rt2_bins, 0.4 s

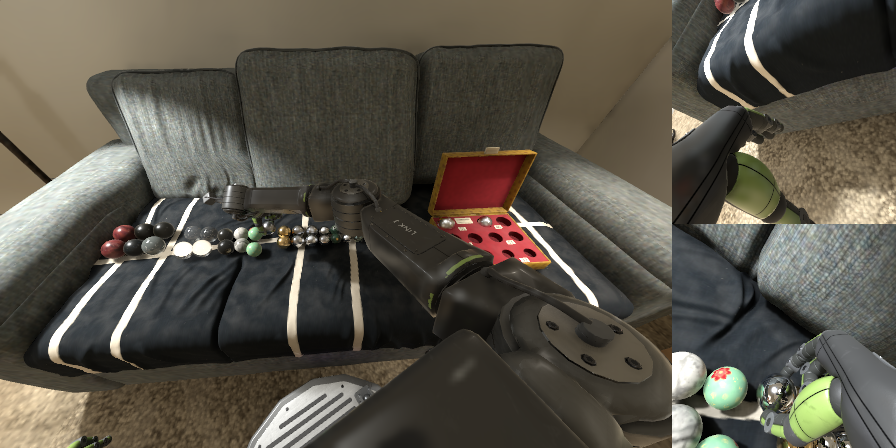R 656 -106 48, 0 -1 -100, 75 -66 0, 25, tips 17 19 124, 15 75 125, 6 44 64, -10 41 57, -22 42 51. L 265 350 -27, 0 0 -100, -100 0 0, 96, tips 15 12 123, 21 -106 124, 4 -106 125, -13 -107 122, -28 -104 102. Base. Head -30 45. Camera 91 -39 580, 61 -35 -71, -50 -87 0

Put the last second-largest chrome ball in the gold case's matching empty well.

0 78 99 154 128 128 116 228 128 134 126 129 122 126 128 128 128 128 128 128 128 128 128 128 128 128 128 128 128 0 128 128 128 128 128 128 128 128 128 128 128 128 128 128 128 128 128 128 128 128
